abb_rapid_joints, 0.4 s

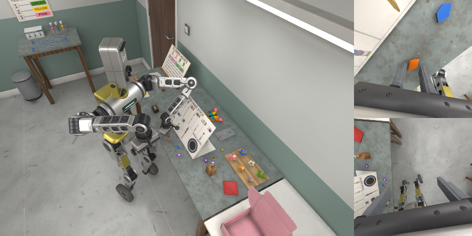R joints 143 29 -127 71 -46 100 -140, 470 -221 467, 0 0 -100, -17 -99 0, 110. L joints 95 37 -142 134 -125 54 111, 248 171 21, 0 0 -100, 9 -100 0, 29. Torso joints 469. Base. Camera 913 -583 1296, -41 55 -73, 80 60 0
T_ROB_R: MoveAbsJ [143.2,29.1,-127.2,71.1,-46.3,100.0,-139.6], vmax, fine, tool0;
T_ROB_R: g_MoveTo 110.0;
T_ROB_L: MoveAbsJ [95.1,37.5,-141.6,133.6,-125.1,53.7,111.1], vmax, fine, tool0;
T_ROB_L: g_MoveTo 29.1;
Set_torso [469.4];
Set_base [0.0,0.0,0.0];

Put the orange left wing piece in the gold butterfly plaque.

T_ROB_R: MoveAbsJ [143.3,29.0,-127.2,70.9,-46.2,100.2,-139.7], vmax, fine, tool0;
T_ROB_L: MoveAbsJ [93.1,38.8,-139.8,133.2,-125.5,55.2,109.9], vmax, fine, tool0;
Set_torso [468.3];
